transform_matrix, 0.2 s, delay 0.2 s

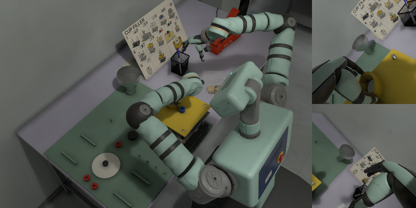R 475 -240 1096, 0 0 -100, 100 0 0, 81, tips 13 -10 103, 18 89 104, 3 90 105. L 461 -73 949, -1 3 -100, -100 1 1, 32, tips 12 -8 105, 12 -68 105, 5 -38 52. Base. Camera -29 643 1993, 40 -49 -78, -78 -62 -1
right matrix: 0.000 1.000 -0.002 0.475 1.000 0.000 0.001 -0.240 0.001 -0.002 -1.000 1.096; gripper: 0.081; thumb: 0.013 -0.010 0.103; index: 0.018 0.089 0.104; middle: 0.003 0.090 0.105
left matrix: -0.014 -1.000 -0.011 0.461 -0.999 0.014 0.029 -0.073 -0.029 0.011 -1.000 0.949; gripper: 0.032; thumb: 0.012 -0.008 0.105; index: 0.012 -0.068 0.105; middle: 0.005 -0.038 0.052
base: 0.000 0.000 0.000

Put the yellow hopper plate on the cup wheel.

right matrix: 0.000 1.000 -0.003 0.475 1.000 0.000 0.001 -0.240 0.001 -0.003 -1.000 1.096
left matrix: -0.015 -1.000 -0.012 0.460 -0.999 0.014 0.030 -0.073 -0.030 0.013 -0.999 0.947; gripper: 0.019; thumb: 0.012 -0.013 0.104; index: 0.012 -0.064 0.105
